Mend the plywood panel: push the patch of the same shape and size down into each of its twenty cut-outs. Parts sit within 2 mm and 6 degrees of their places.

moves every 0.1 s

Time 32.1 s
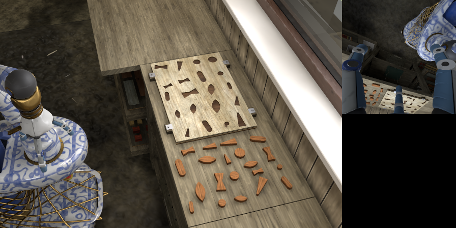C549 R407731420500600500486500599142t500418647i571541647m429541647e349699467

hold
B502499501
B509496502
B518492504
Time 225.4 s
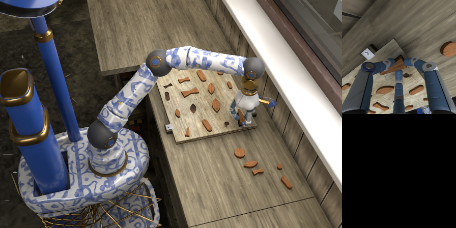C549 R568776486500600500421500439024t500480647i518511646m483509647e490725506

hold
hold
hold
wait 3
R499502499
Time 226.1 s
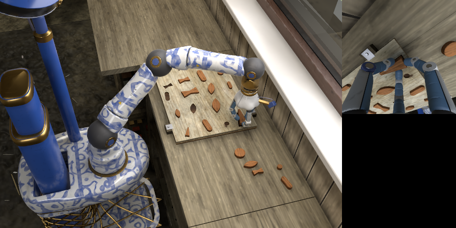C549 R568776486500600500421500439024t500480647i518511646m483509647e490725507

R498504499501499500500
R498505499
R500505499
R500505500
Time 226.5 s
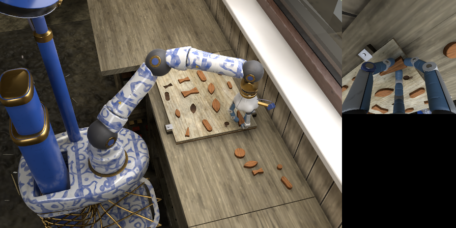C549 R567779486500600501422501438024t500480647i518511646m484509647e489725507

R500504500
R500503500t500501499i500499501m499500500
Ri501499502
Rt500502499i501498502m499501501
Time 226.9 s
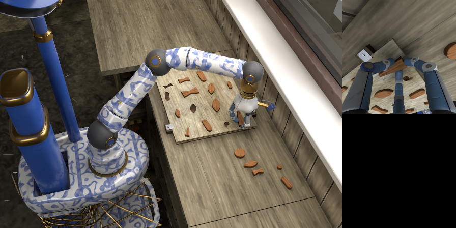C549 R567779486500600501422501438025t500480647i518511647m483510647e489725507

Rt500504499
Rt500503499m501500500
R500501501500500500500t500501500i500499500
R500500501t500499500i501500500m500500499
Rt500498500i502501500m499500500
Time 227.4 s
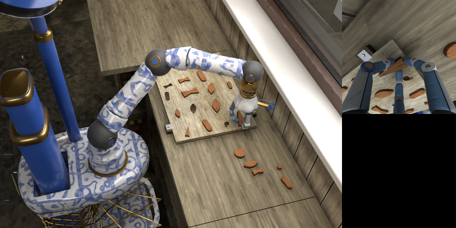C549 R567779486500600500421501438026t500479647i518511647m482511647e489725507

Rt500497500m498501500
Rt500497500i503502500m497501500
R500498500t500495500i505503500m495502500
R500491500t500497500
R500485500i503501500
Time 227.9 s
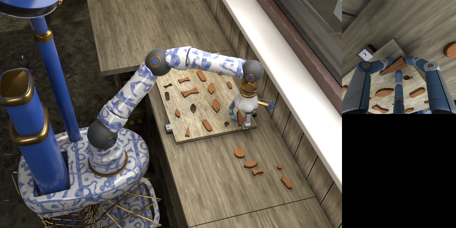C549 R567777486500600500422501438036t500474647i522514647m478512647e489725507

R500489499i500500499m499501500
R500496499
hold
hold
R500499503t500506500i497498501m505497500
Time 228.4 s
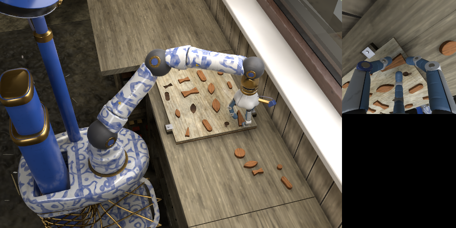C549 R567775486500600500422501438036t500474647i522513646m477513647e489724506

R499498506
R499498506t500506499i496497500m505497499
R499499505t500506500i495497500m505497500
R500500504t500506500i495497500m505497500
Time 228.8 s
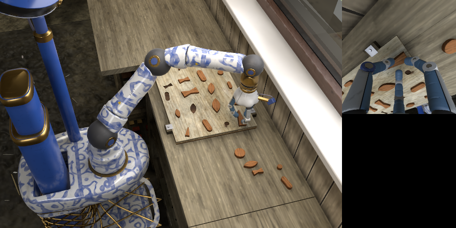C549 R567774488500600500421501438024t500481647i519511647m483510647e489724506

R500500504t500505500i495497500
R500500504t500506500i495497500m505497500
R499501505t500506500i495497500m505497500
R499501504t500505500i495497500m505497500
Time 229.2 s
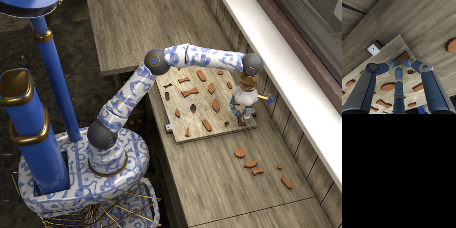C549 R567774490500600500422501438011t500488647i513507647m488507647e488724507

R500501502t500506500i495497500m505497500
Rt500506499i495497499m505497499
R500502500i494497499m505497499
R499506500t500501499i496498499m503498499
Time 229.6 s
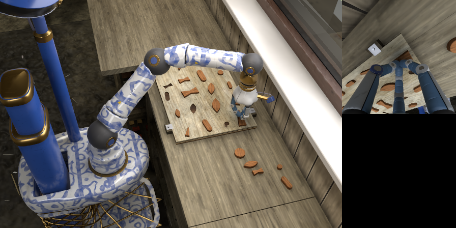C549 R567775491500600500422501438000t500494647i508505647m492505647e488724508

R500510500t500504498i495497497m506497497
R500512500t500505498i495497497m505497497
R500514500t500510495i489494493m511494493
R500516500t500516491i483490488m517490488
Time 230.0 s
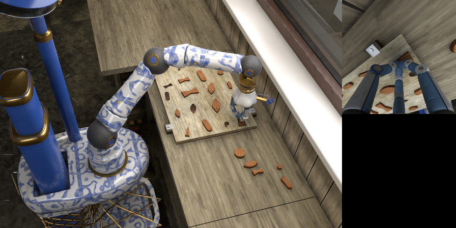C549 R567777491501600501422501438000t500494647i507504646m494504646e488724508

R501519500t500516491i481489487m519489487
R500519499
hold
hold
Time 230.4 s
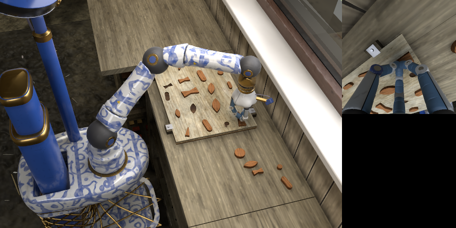C549 R567777491502600501422502438000t500495646i506504645m495504645e487724508

R501502496t500512494i486491490m515490490
R501488491499499502500t500498498i499498496m501498496
R502483481499495501500t500482500i514507500m486507500e506498490
R502487472500490500500t500480500i519510501m481510501e508498487
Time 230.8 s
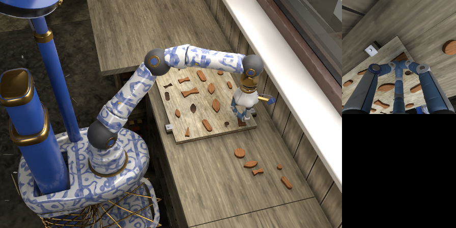C549 R567773487501600500424501436003t500490645i508505644m492504644e489724506

R504495467500484500500t500481501
R503497467500479500500t500490501
R503499467500476500500
R504499466500474500500
